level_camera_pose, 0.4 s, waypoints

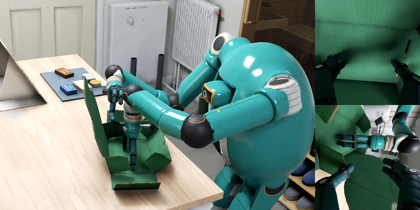R -95 771 1484, 11 20 -97, 17 -97 -18, 66, tips 0 -40 144, 12 43 145, -12 43 145. L -30 882 1366, -1 100 2, 18 2 -98, 109, tips 0 65 144, 12 -61 147, -12 -60 147. Base. Camera 900, 3 44 89, 100 -7 0
R476693621511520403517403482066t500500500i500500500m500500500 L493721592499600502518502402109t500500500i500500500m500500500 B500500500

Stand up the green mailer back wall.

R482696622512520403516403482072t500494500 L493725592500600500519500402093t500495502i500500501m500500501
